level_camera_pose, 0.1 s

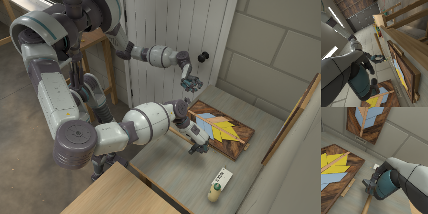R 203 948 645, 9 99 10, 79 -1 -62, 15, tips 36 37 153, 34 72 154, 8 72 153. L 245 901 999, 72 13 -69, 67 15 73, 6, tips 24 -39 133, 26 -77 135, 9 -54 92. Base. Camera 1897, 2 73 69, 100 -3 0
R551737411509599510579499438015t500500500i500500500m500500500 L561725500572513431567515573006t500500500i500500500m500500500 B500500500

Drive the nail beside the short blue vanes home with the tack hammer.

R550741408505600502578498437000t500536485i496481492m499488494
